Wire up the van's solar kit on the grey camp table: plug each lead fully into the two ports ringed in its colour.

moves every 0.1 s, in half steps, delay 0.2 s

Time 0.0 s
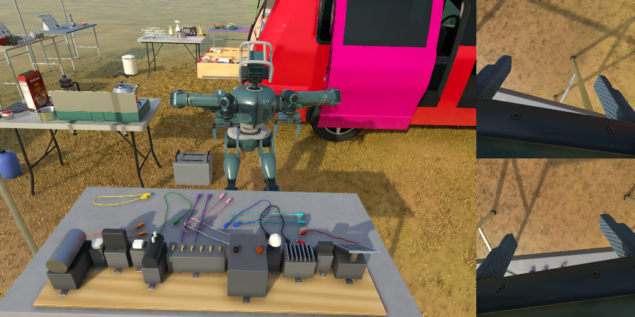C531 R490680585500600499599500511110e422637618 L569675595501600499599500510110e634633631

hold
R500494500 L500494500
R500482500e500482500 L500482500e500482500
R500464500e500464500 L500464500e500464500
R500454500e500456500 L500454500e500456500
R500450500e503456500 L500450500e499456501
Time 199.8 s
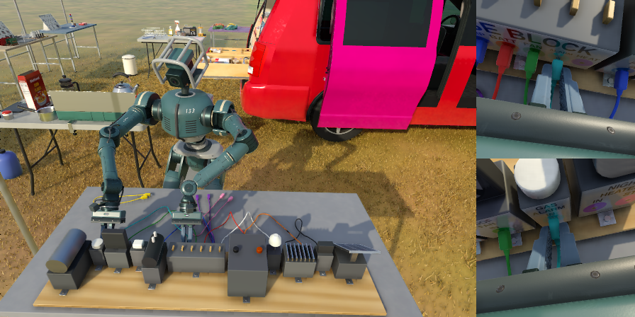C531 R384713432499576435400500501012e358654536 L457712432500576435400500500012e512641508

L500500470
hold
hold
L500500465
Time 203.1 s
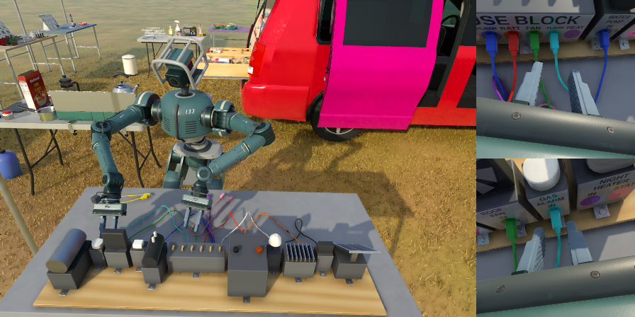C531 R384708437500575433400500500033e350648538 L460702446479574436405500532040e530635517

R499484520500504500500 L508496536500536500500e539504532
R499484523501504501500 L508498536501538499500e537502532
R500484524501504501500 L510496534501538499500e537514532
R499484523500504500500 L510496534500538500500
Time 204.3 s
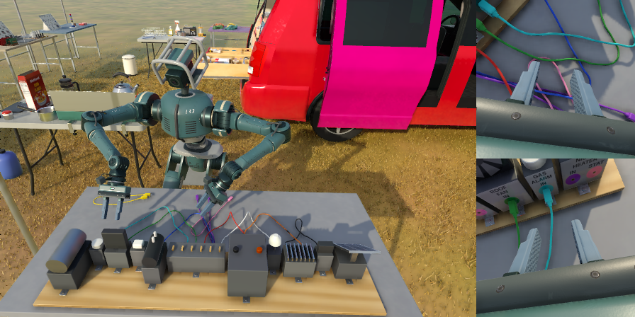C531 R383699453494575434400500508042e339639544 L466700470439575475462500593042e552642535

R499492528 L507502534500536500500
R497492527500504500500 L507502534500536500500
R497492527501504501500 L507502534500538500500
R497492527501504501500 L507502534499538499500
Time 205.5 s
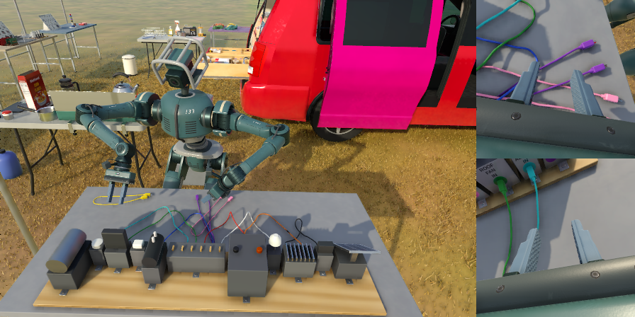C531 R382694471488577437402499518042e331633551 L470702494442576529545500589042e551644533

R498496521 L502504536499538499500
R499498520501504499500 L504504534499538499500
R499498520 L502504536501536499500
R499498520501502501500 L502504536501536499500
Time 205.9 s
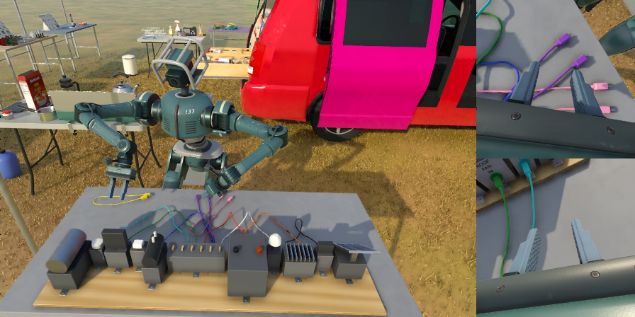C531 R381693476487576437402500520042e329632553 L470702501453576544569501573042e548645530

R498500518501502501500 L502506536500538500500
R496504517500504500500 L502506536500538500500
R496506514 L501508537500536500500e482496484
R498508513 L501508537500536500500e484494485
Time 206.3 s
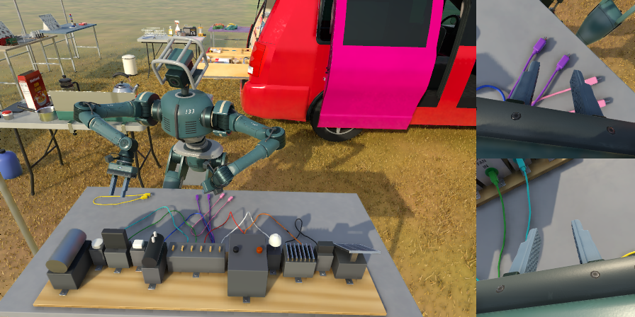C531 R381693480485577438403499523042e327631554 L471704509467576556586500550042e545645527

R500510508500502500500 L501512534500538500500e482498484
R500512506 L503520530500538500500
R500510503503502500500 L500518518500526500500
L500508508500510500500
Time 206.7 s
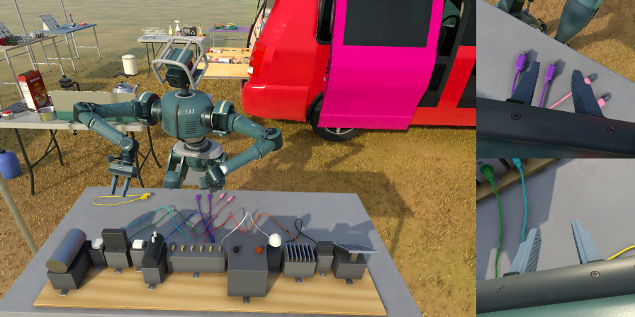C531 R380694482484577438403500524042e326632555 L471706517485577562597500524042e541645523

R501500499500500500500 L500500503500502500500
hold
L499500499500500500485
L497514497500502500500
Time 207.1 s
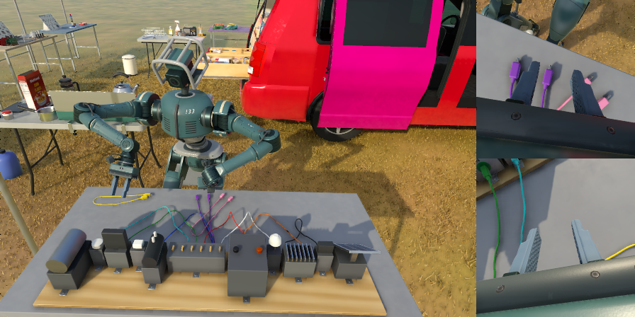C531 R380695482484577439403499525042e327632554 L471708519490577564599500515042e539645521

L494538497500506500500
L493550498500508500500
L496550498500508500500
L497540500
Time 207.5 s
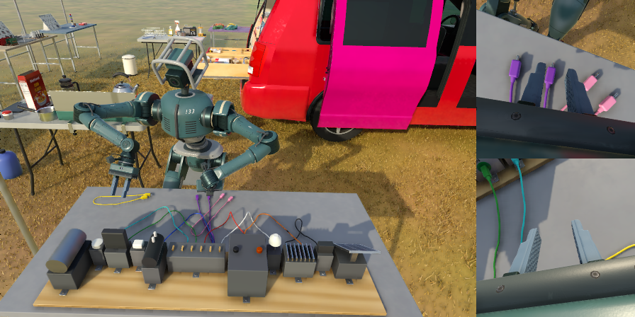C531 R380695482484577439403499525042e327632554 L470713518492577564599500512027e537647520

L500530500
L500518500
hold
hold
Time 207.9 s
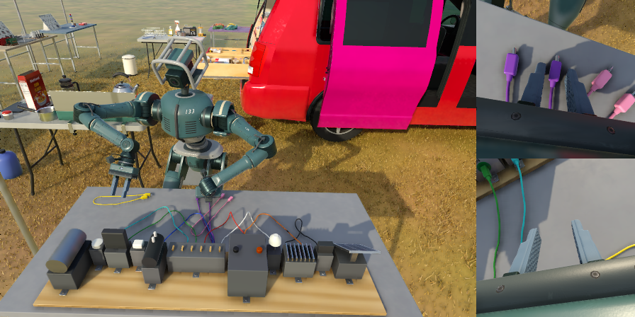C531 R380695482484577439403499525042e327632554 L470721518494576564600500510027e534651518

L500502500499500499473
hold
hold
L503502500500500500500
hold
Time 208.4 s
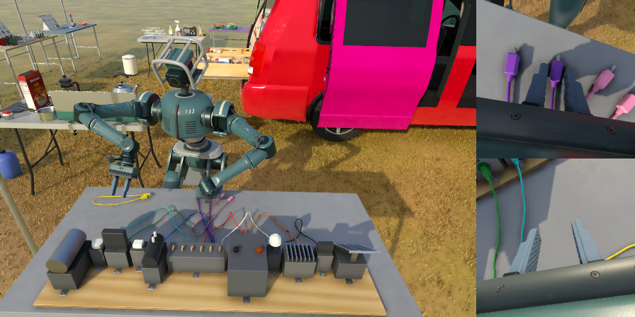C531 R380695482484577439403499525042e327632554 L469721518494577564600500510017e534651518

L503484506e506486503
L501458516e511476506
L496428517503496500500e518470514
L495406512508486500500e526472520
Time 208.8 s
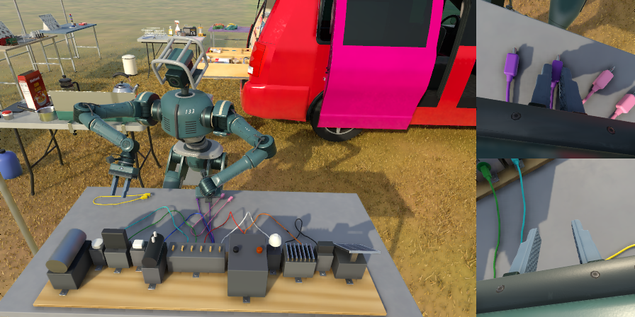C531 R380695482484577439403499525042e327632554 L470720518494577564600500510012e534650518

L496394504513480502500e524468521
L493392495517476504500
L491390487518474505500
L491390481518472505500
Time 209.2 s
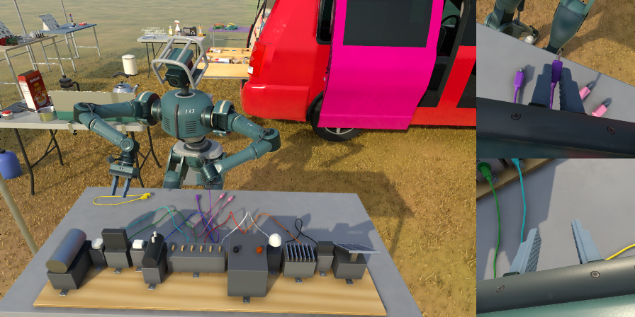C531 R380695482484577439403499525042e327633554 L469701521487574566598500519012e539643522

L491390478515472505500
L490390474515474505500e507472510
L489392473515474508500e505474509
L487394471517472509500e504478507
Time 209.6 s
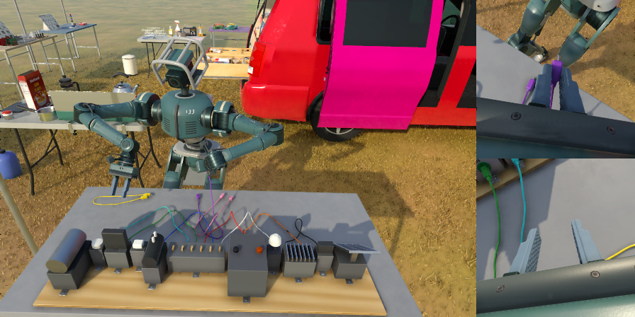C531 R380695482484577439403499525042e327633554 L467677518470564571592500538012e543639525

L489394470517472509500e500476506
L487392468514474509500
L486392470512474511500
L487394471512472511500
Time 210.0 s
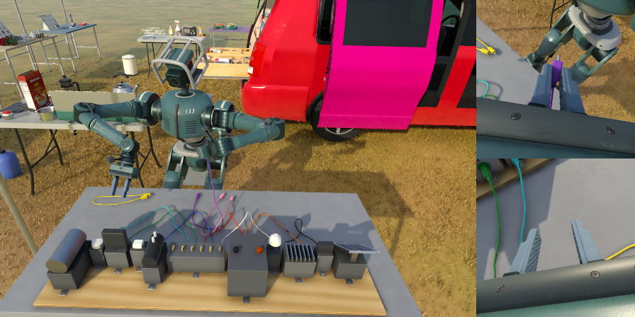C531 R380695482484577439403499525042e327632554 L465656512454555570584500555012e543633527

L489392470512472513500
L487392468512472513500e494470505
R493498507500502500500 L486392470511472512500
R481494512500506500500 L486392472509472513500
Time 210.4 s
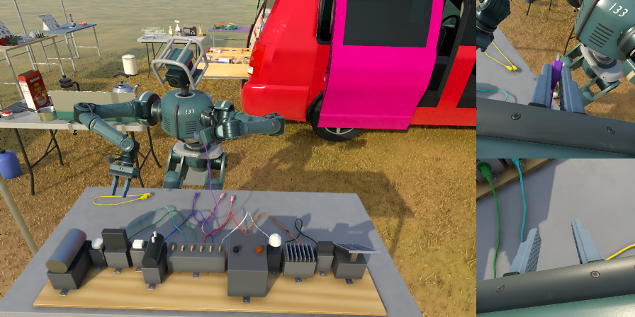C531 R380695482484577439403499525042e327632554 L462629505434543562569501572012e542629527

R472492517500508500500e486488518 L487392474511472515500
R468492521500510500500 L489390473509472516500
R462490524500512500500 L490390474506474516500
R456488526500512500500 L489390475506474516500e486462505
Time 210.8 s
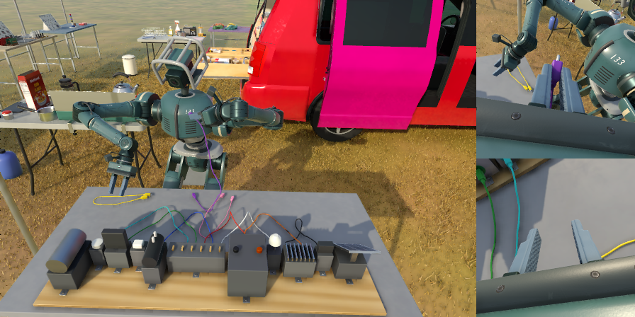C531 R377694485481577439404499529042e325631557 L459605499419531550552500585012e540622528

R455490527499512499500 L490390477506472516500e487462509
R455490527499514501500 L490388480506472516500e484462509
R458494525499514501500 L491388481506472516500e481460512
R461496522500512500500 L492390485503472516500
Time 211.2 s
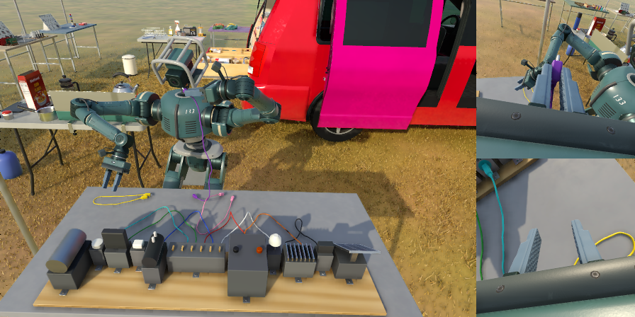C531 R367692490477577441407500537042e319630563 L457580493407518533534501594012e537615529

R463498522500510500500 L493396490501474516500
R466500520500508500500 L495404491501476516500
R471508516500508500500 L497418494501480513500
R481514512500508500500 L497430497501484510500
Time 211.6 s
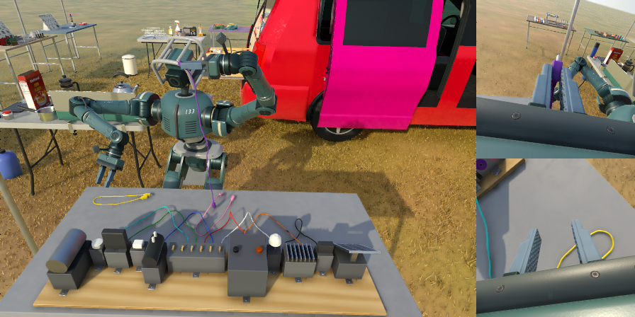C531 R358691495471577443411500545042e315631570 L455556491401507514514501599012e532606531

R490512507500506500500 L499454499501488507500
L500482500
R499502501
L501500499
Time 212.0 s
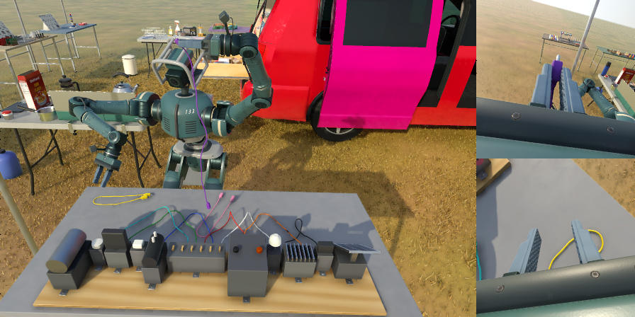C531 R354693498468577444414500550042e312632572 L455541490400499501501501600012e528600533

hold
hold
hold
hold
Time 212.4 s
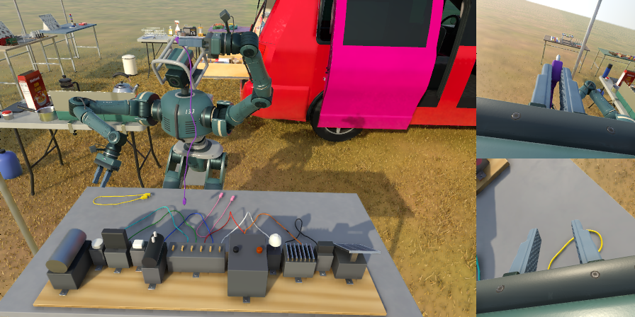C531 R353693498468577444414500550042e312632573 L455540490400498501501500600012e528600534

hold
hold
hold
B501499500
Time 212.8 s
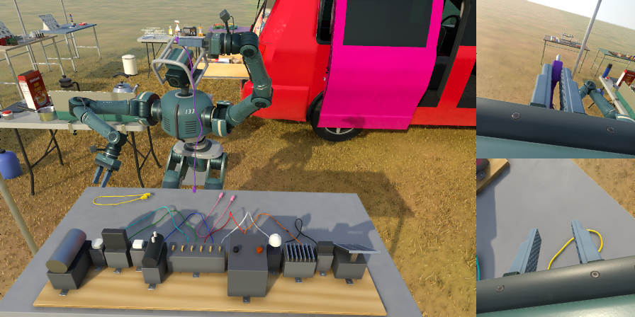C531 R353693498468577444414500550042e312632573 L455540490400498501501500600012e528600534

B503495500
B507487500
B511479500
B514473500
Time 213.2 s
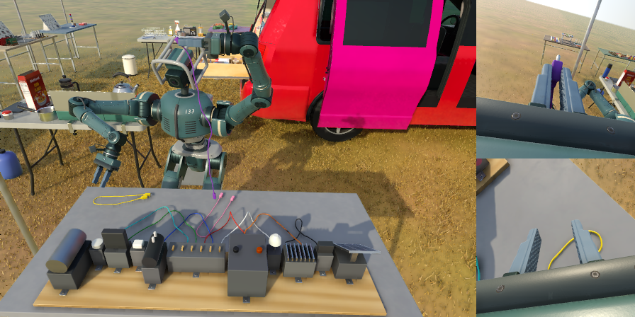C531 R353693498468577444414500550042e311632572 L455540490400498501501500600012e527600533

B516470500
B516470501
B515471501
B514475500
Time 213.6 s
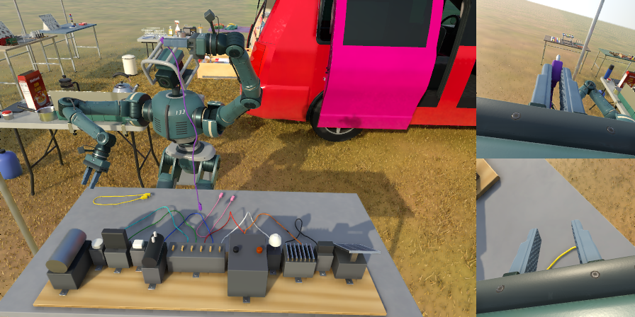C531 R341693495468577444414500550042e299632569 L442540487400498501501501600012e515600530

B511481500
B506488500
R503498500
hold
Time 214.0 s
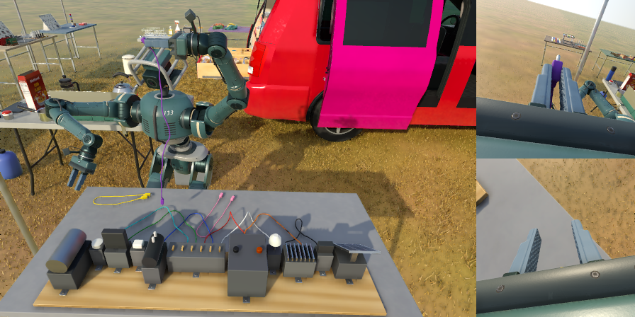C531 R328693491468577444414500550042e287632566 L429540483400499501501500600012e502600527

hold
hold
hold
hold
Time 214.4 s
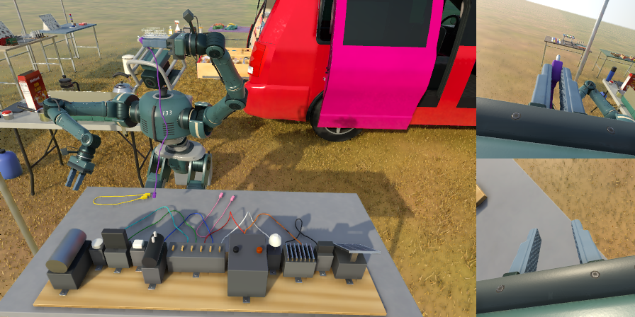C531 R327693491468577444414500550042e286632566 L429540483400498501501500600012e501600527

hold
hold
hold
hold
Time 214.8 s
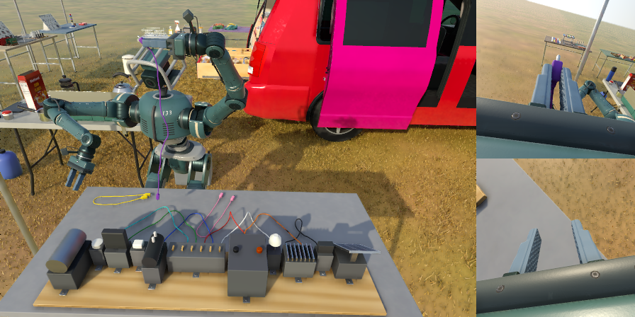C531 R327693491468577444414500550042e286632566 L429540483400498501501500600012e501600527

hold
hold
L494500500
L472502496500496500500
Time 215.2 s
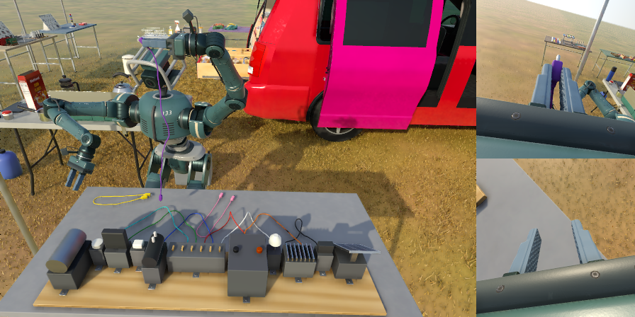C531 R327693491468577444414500550042e286632566 L429540483400498501501500600012e501600527

L442504493500492500500
L418506490500488500500
L406508488500484500500
L400508488500484500500
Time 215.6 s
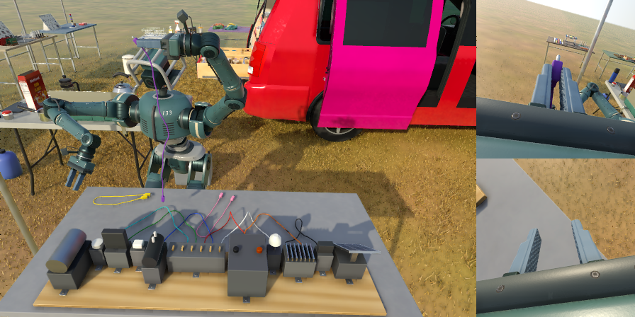C531 R327693491468577444414500550042e286632566 L422541482400498498498500600012e500599527

L397508488500484500500e463476501
L394508488500484500500e456472505
L396508489500484500500
L397508488500484500500
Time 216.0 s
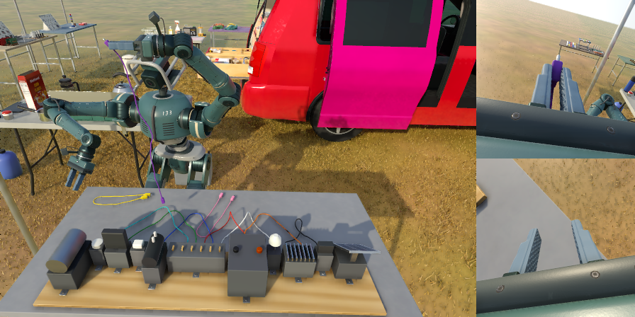C531 R327693491468577444414500550042e286632566 L401543480401499486486500599012e493595526

L396508486499482501500
L396508486499482501500
L397508488500484500500
L399508486500484500500
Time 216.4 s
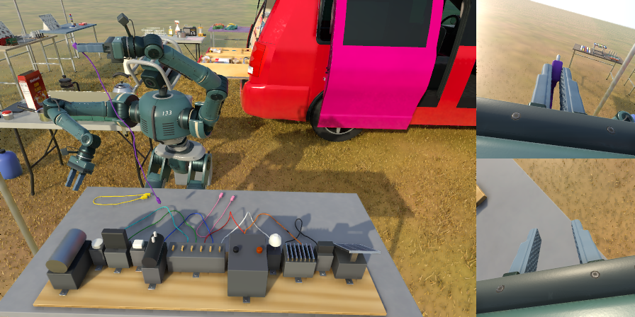C531 R327693491468577444414500550042e286632566 L377544477404499474474501596012e480589527

L402508487500484500500
L410506490500486500500
L418506490500488500500
L432506491501488501500
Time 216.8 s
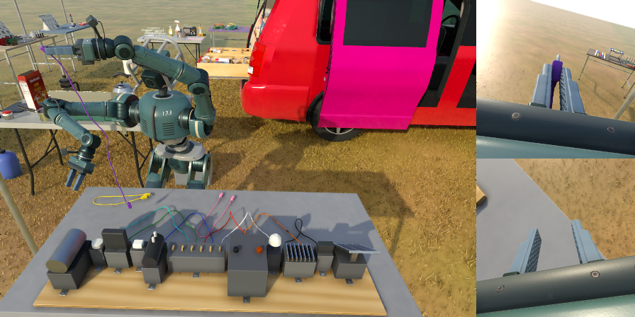C531 R327693491468577444414500550042e286632566 L355546474407499462462501593012e460585529

L445506493501490501500
L470502497
hold
hold
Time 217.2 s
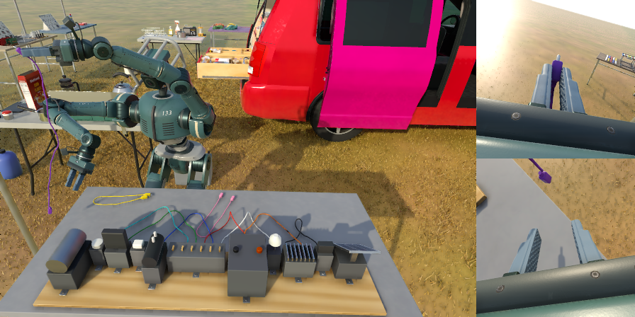C531 R327693491468577444414500550042e286632566 L339548472411499455455500589012e442586532

hold
hold
L512522486502496493500
L530548476505492488500
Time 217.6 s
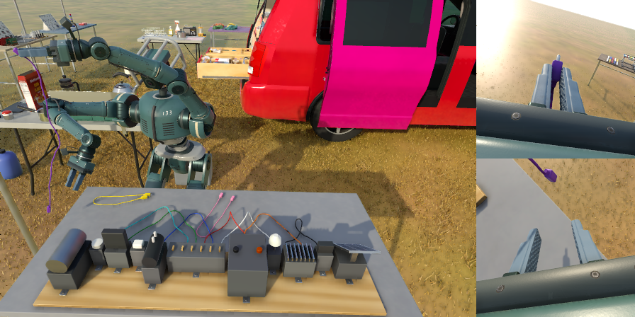C531 R327693491468577444414500550042e286632566 L338548472411499454454500589012e441587533

L549564483509490483500e557472518
L562572500512488481500
L571572519514488479500
L575570532515488478500e574470546
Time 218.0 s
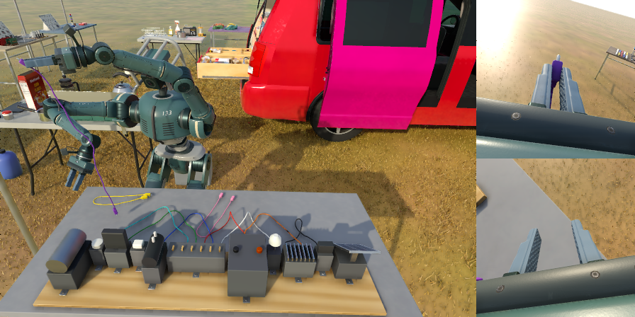C531 R327693491468577444414500550042e286632566 L344557468414507450450501586012e448583534

L575570538515486478500e573480539
L575570538515486478500e571486533
L575568538515488478500e567494526
R503500500500500500540 L575568538518488478500e566502516
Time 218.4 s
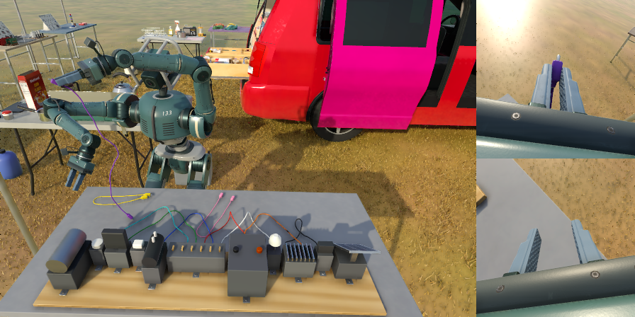C531 R327693491468577444414500550042e286632566 L358570473420523444442500582012e465576544

R524502500500504500540 L576570536518488478500e565510506
R548504500500508500540 L576570534517486480500e565516498
R567506496500510500535 L576572534518486481500e563522489
R578504497500512500500 L573574533519486483500e560528483
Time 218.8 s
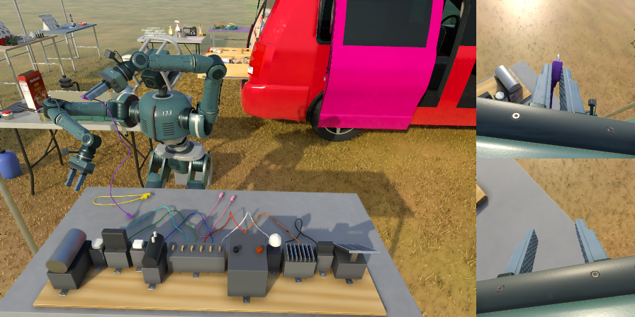C531 R328693491468577444414500551051e287632564 L375585481432542440434500575012e480576548

R585506499501514501500 L568580530521488481500e551532476
R589506497500514500500 L560584527521488481500e541534468
R585506496500512500500 L548588524519488483500e530536459
R577506498500510500500 L537588520518488484500e521538454
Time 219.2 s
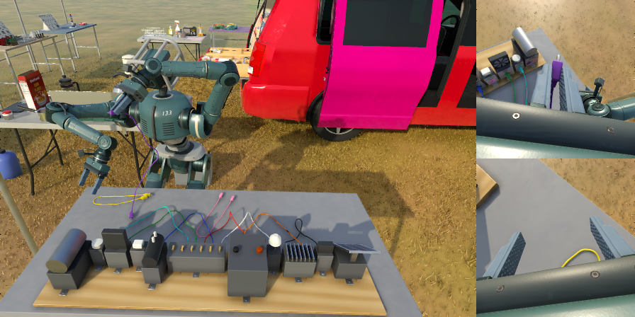C531 R346695491462577448419500559090e300631548 L393604489447560441426500567012e493582545

R567506499500510500500 L528580516518488487500e511534455
R555504499500508500500 L521566511515490489500e506524468
R534502499500504500500 L512538508
hold
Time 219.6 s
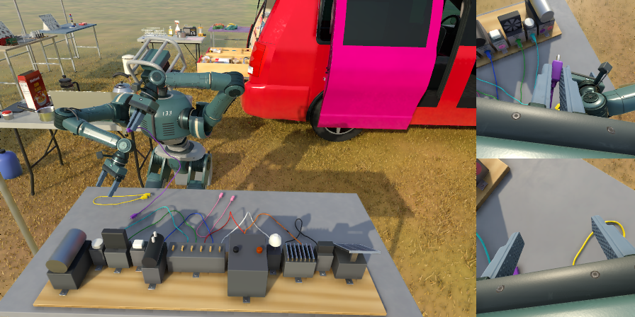C531 R363696491458577452425500566090e316632536 L402623494460574445420500560012e498590536

hold
hold
hold
hold
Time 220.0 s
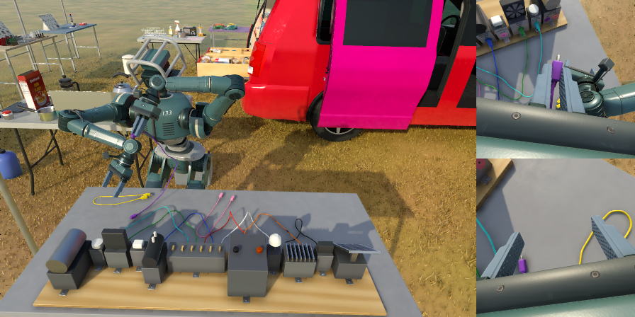C531 R368696491457577453426500567090e320633534 L404628495463576447419501558012e499592534

hold
hold
hold
hold
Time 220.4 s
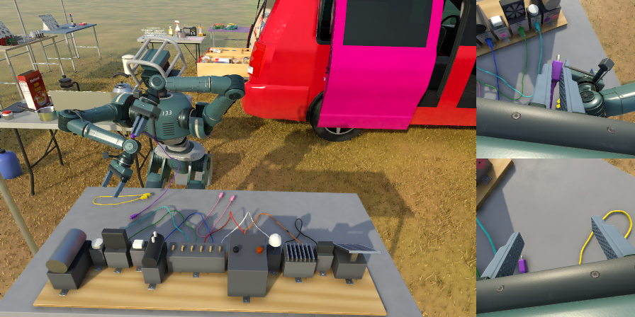C531 R368696491457577453426500567090e320633534 L404627495463576447419500558012e499592534

hold
hold
hold
R522510491500502500460
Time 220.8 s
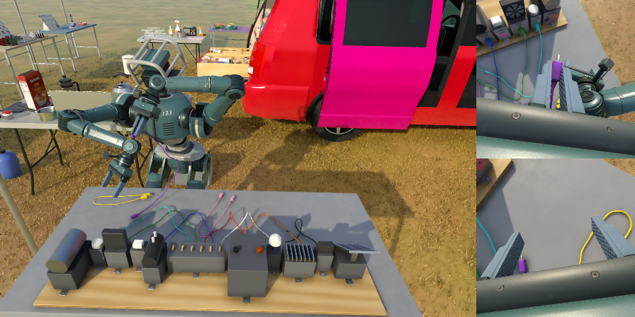C531 R367696491457577453426500567090e320633534 L404627494463576447419501558012e499592534

R546518483500502500460
R565526476500502500460
R572532475500502500462
R572534475
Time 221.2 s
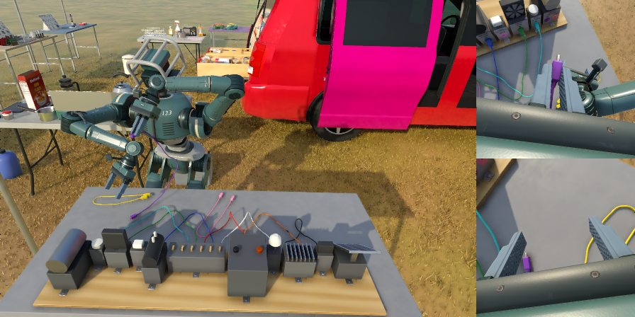C531 R372698489457577453427500568080e325635532 L404627495463576447419501558012e499592534

R566536478
R552538483499500501500
R535534488
R519520494499500499500
